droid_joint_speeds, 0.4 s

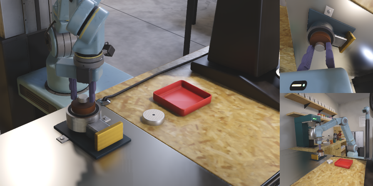R joints 20 23 -14 93 -16 77 1, 492 -251 1020, 0 0 -100, 85 53 0, 34. Torso joints 440. Camera 1244 -851 1597, -60 62 -51, 70 71 3

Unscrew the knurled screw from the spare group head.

[-0.27, 0.10, -0.49, -0.08, 0.21, 0.09, 1.83, 0.52, 0.000]
